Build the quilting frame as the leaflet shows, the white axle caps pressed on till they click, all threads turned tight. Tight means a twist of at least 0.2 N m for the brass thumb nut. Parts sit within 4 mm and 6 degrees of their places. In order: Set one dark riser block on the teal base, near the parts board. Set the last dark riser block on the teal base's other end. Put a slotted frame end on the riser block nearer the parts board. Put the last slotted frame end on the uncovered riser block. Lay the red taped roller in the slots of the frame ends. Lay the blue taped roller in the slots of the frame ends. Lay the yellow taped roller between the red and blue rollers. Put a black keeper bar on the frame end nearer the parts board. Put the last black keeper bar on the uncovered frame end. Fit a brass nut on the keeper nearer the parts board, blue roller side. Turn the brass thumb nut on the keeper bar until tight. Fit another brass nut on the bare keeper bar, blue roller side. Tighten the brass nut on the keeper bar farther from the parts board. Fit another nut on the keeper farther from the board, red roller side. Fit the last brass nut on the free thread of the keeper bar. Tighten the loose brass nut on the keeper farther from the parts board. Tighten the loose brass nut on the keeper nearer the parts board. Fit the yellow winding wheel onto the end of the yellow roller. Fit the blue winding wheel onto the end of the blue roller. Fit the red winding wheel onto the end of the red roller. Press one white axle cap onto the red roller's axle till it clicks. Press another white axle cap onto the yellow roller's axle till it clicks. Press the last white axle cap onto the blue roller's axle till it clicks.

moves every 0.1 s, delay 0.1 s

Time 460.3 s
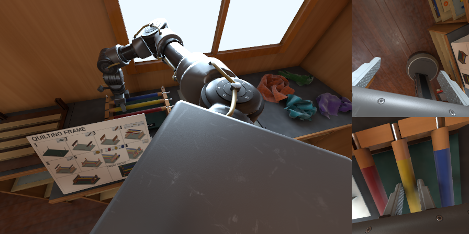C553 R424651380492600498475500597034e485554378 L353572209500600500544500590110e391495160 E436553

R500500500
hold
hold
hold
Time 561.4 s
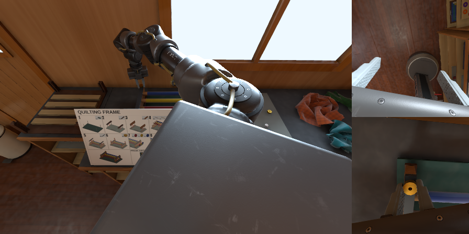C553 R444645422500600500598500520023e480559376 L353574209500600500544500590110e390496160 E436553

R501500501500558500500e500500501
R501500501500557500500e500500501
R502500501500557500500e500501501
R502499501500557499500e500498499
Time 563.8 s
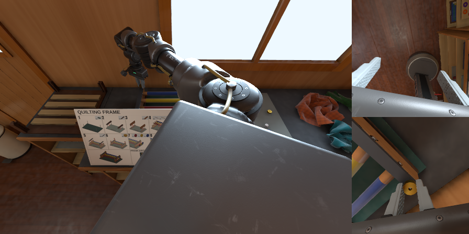C553 R444645422500600500414500551027e478562374 L353573209500600500544500590110e391495159 E436553

hold
R499500500500496500500
R499500500500478500500e502497503
R500500500500458500500
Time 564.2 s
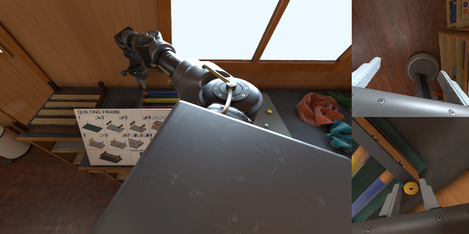C553 R444645422500600500413500549035e478562374 L353573209500600500544500590110e390495160 E436553

R501499500500446500500
R501500500500443500500e507492506
R500499500500442500500
R500500499500443500500
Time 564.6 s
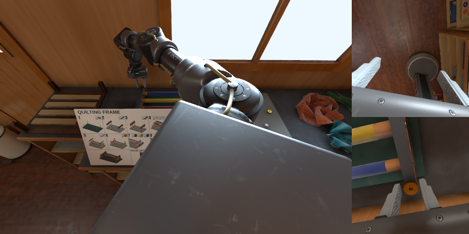C553 R444645423500600500401500486035e480559376 L353573209500600500544500590110e390496160 E436553

R500499500500443500500e504489503
R501500500500444499500
R500500500500443500500
R500501500500443500500e502498501
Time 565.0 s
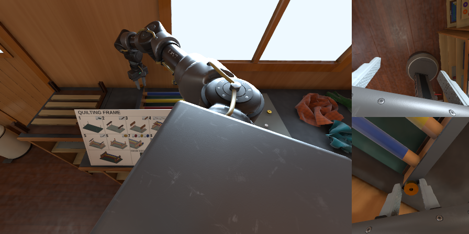C553 R444646422500600500448500415035e482556377 L353574209500600500544500590110e390496159 E436553

R500499500500443500500
R500499500500443500500e500502500
R500499500500443500500
R500500500500443500500e499503499
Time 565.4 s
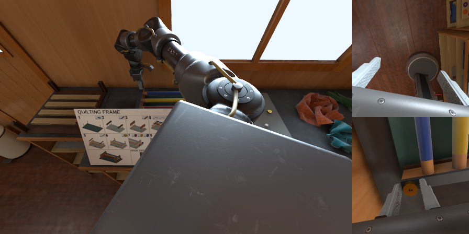C553 R444645422500600500514500401035e483554377 L353573209500600500544500590110e390495160 E436553

R500500500500443499500
R500500500500444499500e497501498
R500500500500443500500e500501500
R500500499500443500500
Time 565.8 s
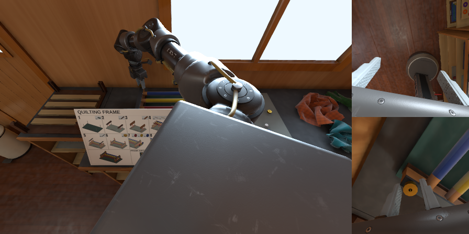C553 R444645422500600500585500448035e482554377 L353573209500600500544500590110e391495160 E436553

R501500500500443500500e501499501
R501500500500443500500e500501501
R500500500500442500500
R500500500500442500500e500501500
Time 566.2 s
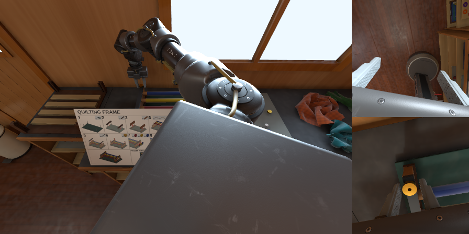C553 R444645422500600500597500523035e482554377 L353573209500600500544500590110e390495160 E436553

R500499500500443500500e500502500
R500500500500444500500
R501500500500442500500e501500501
R500500500499442500500
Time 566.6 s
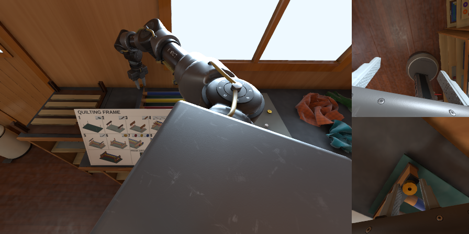C553 R444646422500600500561500579035e482555377 L353574209500600500544500590110e390496160 E436553

R500500500500443500500e500501501
R500499499500447500500e501502500
R500499499500465500500
hold
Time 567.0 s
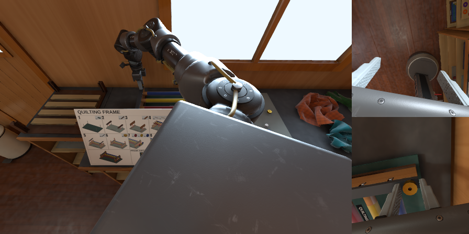C553 R444645422500600500480500598035e483555377 L353573209500600500544500590110e391495160 E436553

R500500500500497500500
hold
R500500500500500500465
hold
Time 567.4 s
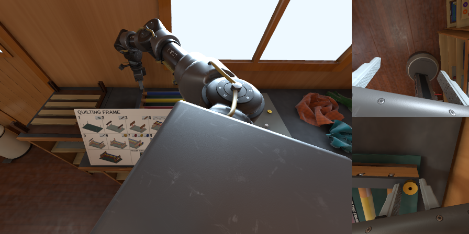C553 R444645422500600500474500597035e482555377 L353573209500600500544500590110e390496160 E436553

hold
hold
R501500500500512500500
R500500500500533500500
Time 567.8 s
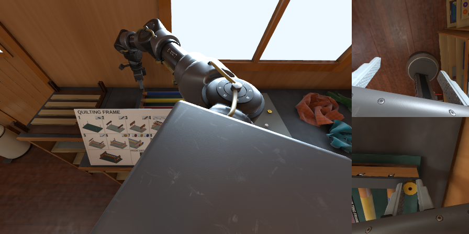C553 R444645422500600500475500597023e482555377 L353573209500600500544500590110e390496160 E436553

R500500500500550500500
R500500500500556500500
R500500500500558500500
R500500500500556500500e498504498
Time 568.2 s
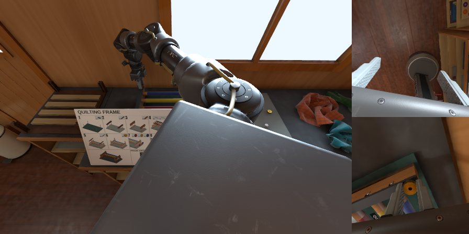C553 R444645422500600500531500595023e481558376 L353573209500600500544500590110e390496160 E436553

R501500500500557500500e501501500
R501500501500558500500e501499500
R501500501500558500500e500500500
R501500501500558500500e500500500
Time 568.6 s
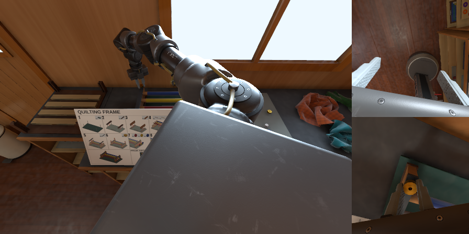C553 R444645422500600500593500537023e480559376 L353573209500600500544500590110e391496160 E436553

R501500501500557500500
R501500501500558500500e500499500
R501500501500558500500e502498500
R501500501500557500500
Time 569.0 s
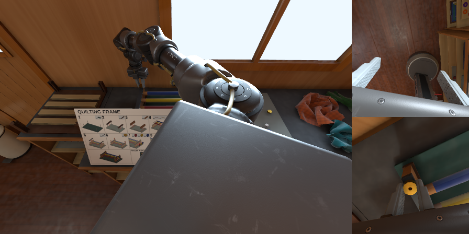C553 R444645422500600500592500460023e480559376 L353573209500600500544500590110e391495160 E436553

R502500501500557500500e501500501
R502500501500557500500e502499501
R502500501500557500500e502498502
R502500501500558500500e501500501
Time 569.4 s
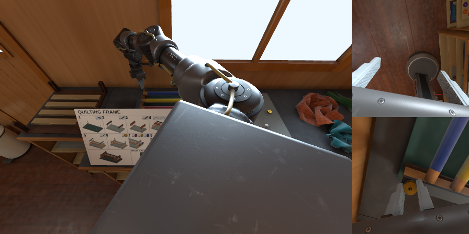C553 R444645422500600500546500411023e480559376 L353574209500600500544500590110e391496160 E436553

R502499500500557499500e501499499
R502499500500558499500
R502499500500558500500e501500501
R502499500500557500500e501498502
